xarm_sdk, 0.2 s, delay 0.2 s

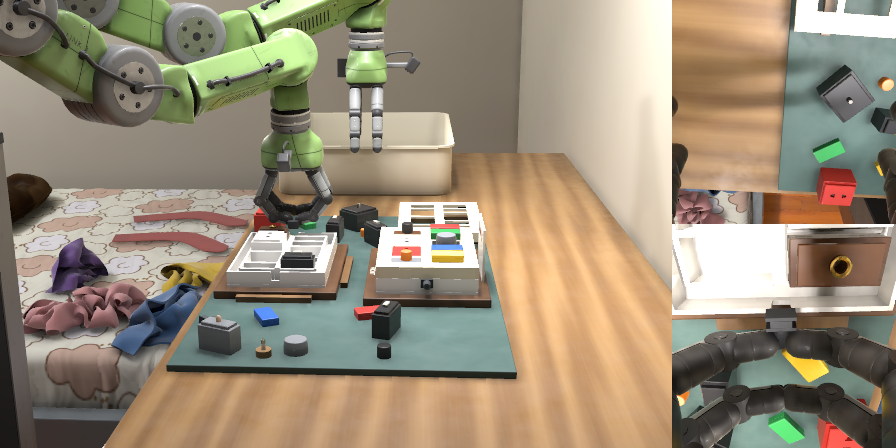R 363 188 53, 1 12 -99, -100 4 0, 3, tips 18 -10 131, 18 9 131, -18 5 130, -18 -6 129. L 472 381 149, 0 0 -100, 0 -100 0, 126, tips 18 74 147, 18 -74 147, -18 -74 147, -18 74 147. Base. Camera 495 -1186 430, -5 96 -27, 100 5 -2
right.set_servo_cartesian([362.9, 188.3, 53.0, -179.9, 7.0, -92.0])
right.set_gripper_position(19)
right.move_thumb(18.4, -10.0, 130.6)
right.move_index(18.4, 8.8, 130.7)
right.move_middle(-18.4, 5.1, 129.6)
right.move_ring(-18.4, -6.1, 129.1)
left.set_servo_cartesian([471.5, 381.2, 149.4, -179.9, 0.2, 0.0])
left.set_gripper_position(850)
left.move_thumb(18.4, 74.0, 146.6)
left.move_index(18.4, -74.1, 146.5)
left.move_middle(-18.4, -74.1, 146.5)
left.move_ring(-18.4, 74.1, 146.5)
base.move(0.0, 0.0, 0.0)

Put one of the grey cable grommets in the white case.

right.set_servo_cartesian([362.3, 187.2, 49.2, -180.0, 8.0, -92.9])
right.set_gripper_position(0)
right.move_thumb(18.4, -4.2, 127.4)
right.move_index(18.4, -0.6, 125.2)
right.move_middle(-18.4, -2.6, 125.5)
right.move_ring(-18.4, 1.1, 125.1)
left.set_servo_cartesian([471.5, 381.3, 149.4, -179.9, 0.2, 0.0])
base.move(-0.1, 0.0, 0.0)
